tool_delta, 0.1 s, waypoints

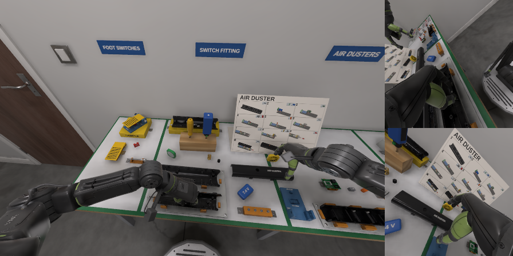R 350 492 297, 1 100 1, 11 -1 99, 88, tips 15 -5 124, 23 99 126, 6 98 125, -10 40 66, -21 39 60. L -20 597 191, 0 100 2, -100 0 6, 12, tips 15 -28 124, 15 -65 125, 7 -45 62, -10 -43 56, -22 -41 51. Base. Camera 637, 0 70 71, 100 0 0

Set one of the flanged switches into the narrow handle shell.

R500500500500500500501t500500500m500500500r500499499l500500500 L500501497500500501507t500504500i500496500m500501505r500502504l500501504 B500500500
